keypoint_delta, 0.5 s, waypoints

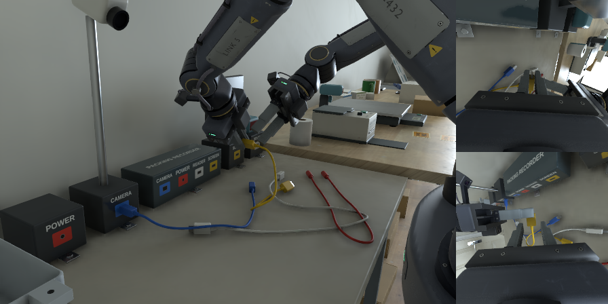R 78 190 794, -64 67 -39, 37 71 60, 36. L 35 209 788, 36 72 59, 41 -69 59, 11. Base. Camera 322, 1 29 96, 100 -2 0

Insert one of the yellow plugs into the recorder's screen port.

R494507496499496497502502503 L496503499496504498506490511 B500500500
